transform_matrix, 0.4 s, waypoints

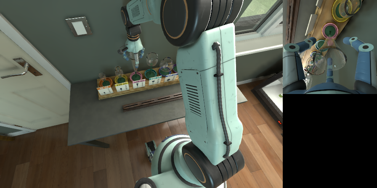R 534 113 202, -1 0 -100, 100 -1 -1, 80, tips 0 -48 146, 42 24 146, -42 24 146. Base. Head -14 62. Camera 34 195 717, 45 -11 -88, -24 -97 0
matrix: 0.006 1.000 -0.010 0.534 1.000 -0.006 0.001 0.113 0.001 -0.010 -1.000 0.202; gripper: 0.080; thumb: 0.000 -0.048 0.146; index: 0.042 0.024 0.146; middle: -0.042 0.024 0.146
base: 0.000 0.000 0.000
head: -0.240 1.086

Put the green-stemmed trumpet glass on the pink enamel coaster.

matrix: 0.006 1.000 -0.009 0.527 1.000 -0.006 0.002 0.109 0.002 -0.009 -1.000 0.260; gripper: 0.081; thumb: 0.000 -0.049 0.146; middle: -0.043 0.024 0.146
head: -0.238 1.086
